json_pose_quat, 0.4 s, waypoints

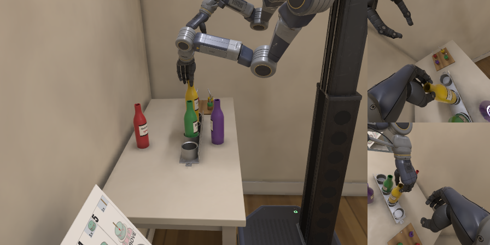R 436 -248 383, 0 0 -100, 88 47 0, 37, tips 15 21 124, 21 73 126, 4 73 125, -12 73 122, -28 75 109. L 458 -99 254, 0 -1 -100, -14 99 -1, 20, tips 15 -30 124, 22 -65 126, 4 -65 125, -12 -59 122, -28 -61 109. Base. Camera 348 1149 675, 11 -89 -44, -99 -9 -7
{"right": {"position": [0.436, -0.248, 0.383], "rotation": [0.000, -0.515, -0.857, -0.002], "gripper": 0.037, "thumb": [0.015, 0.021, 0.124], "index": [0.021, 0.073, 0.126], "middle": [0.004, 0.073, 0.125], "ring": [-0.012, 0.073, 0.122], "little": [-0.028, 0.075, 0.109]}, "left": {"position": [0.458, -0.099, 0.254], "rotation": [0.002, 0.069, -0.998, 0.003], "gripper": 0.020, "thumb": [0.015, -0.030, 0.124], "index": [0.022, -0.065, 0.126], "middle": [0.004, -0.065, 0.125], "ring": [-0.012, -0.059, 0.122], "little": [-0.028, -0.061, 0.109]}, "base": [0.000, 0.000, 0.000]}

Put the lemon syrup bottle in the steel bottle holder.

{"left": {"position": [0.458, -0.098, 0.213], "rotation": [0.005, 0.069, -0.998, 0.008], "gripper": 0.005, "thumb": [0.017, -0.047, 0.119], "index": [0.021, -0.054, 0.122], "middle": [0.005, -0.058, 0.123]}}
